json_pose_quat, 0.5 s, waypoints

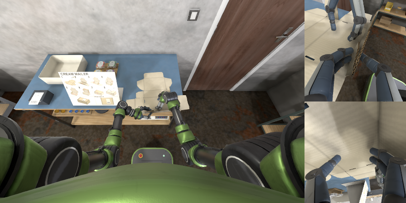R 535 -49 837, -2 37 -93, -99 14 7, 69, tips 0 -44 145, 12 43 147, -12 42 147. L 453 20 843, 34 -78 -53, -91 -40 0, 10, tips 0 14 145, 12 -13 146, -12 -15 147. Base. Head 0 62. Camera 98 0 1696, 47 0 -88, 0 -100 0
{"right": {"position": [0.535, -0.049, 0.837], "rotation": [0.117, -0.638, 0.747, 0.149], "gripper": 0.069, "thumb": [0.000, -0.044, 0.145], "index": [0.012, 0.043, 0.147], "middle": [-0.012, 0.042, 0.147]}, "left": {"position": [0.453, 0.020, 0.843], "rotation": [0.265, 0.731, -0.477, 0.409], "gripper": 0.010, "thumb": [0.000, 0.014, 0.145], "index": [0.012, -0.013, 0.146], "middle": [-0.012, -0.015, 0.147]}, "base": [0.000, 0.000, 0.000], "head": [0.001, 1.081]}

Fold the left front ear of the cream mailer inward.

{"right": {"rotation": [0.118, -0.637, 0.747, 0.148], "thumb": [0.000, -0.043, 0.146], "index": [0.012, 0.041, 0.147], "middle": [-0.012, 0.041, 0.147]}, "left": {"position": [0.452, 0.020, 0.843], "rotation": [0.266, 0.731, -0.477, 0.408], "gripper": 0.009, "index": [0.012, -0.014, 0.146], "middle": [-0.012, -0.014, 0.146]}, "base": [0.001, 0.000, 0.000]}
